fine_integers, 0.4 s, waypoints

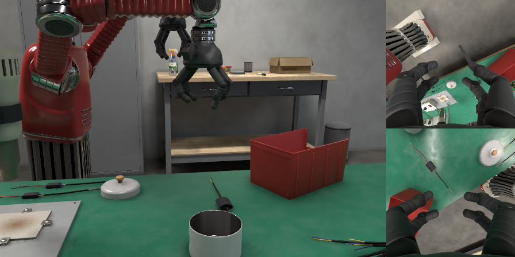R 505 -543 234, -1 0 -100, -82 57 1, 56, tips 18 -41 143, 18 31 132, -18 31 132, -18 -31 132. L 463 -141 349, -2 -16 -99, 87 -49 6, 59, tips 18 42 147, 18 -33 147, -18 -33 147, -18 33 147. Camera 373 -1351 366, 13 96 -23, 99 -13 0
50522,-54295,23414,14529,-27807,-94,5584,1842,-4058,14260,1842,3126,13189,-1842,3126,13189,-1842,-3126,13189,46307,-14056,34850,25965,15132,-1525,5900,1842,4181,14695,1842,-3319,14694,-1842,-3320,14694,-1842,3324,14692

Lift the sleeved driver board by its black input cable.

52838,-57303,16479,19872,-24359,-17,3527,1842,-2714,13575,1842,2124,12776,-1842,2124,12776,-1842,-2124,12776,46082,-17759,32106,21580,19495,-3895,3307,1842,2837,14497,1842,-1696,14397,-1842,-1696,14396,-1842,1702,14394
